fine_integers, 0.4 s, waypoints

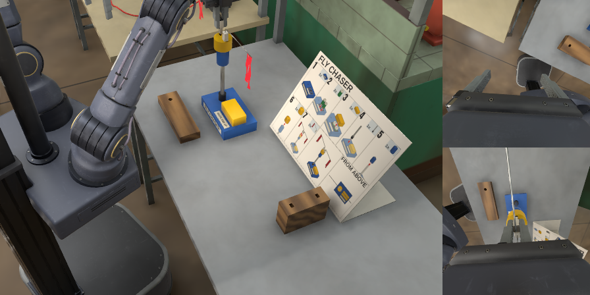R 569 -99 329, 0 -1 -100, 94 -34 1, 13. L 381 280 292, 0 0 -100, 0 -100 0, 110. Base. Camera -291 -984 1109, 48 49 -73, 72 -69 1
56947,-9866,32867,25593,18057,-41,1273,38124,28020,29225,31413,-1,-32,11000,0,0,0

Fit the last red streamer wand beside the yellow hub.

56946,-9852,31376,25638,18053,-84,0,38117,28027,29228,31418,-1,-17,11000,4,3,3
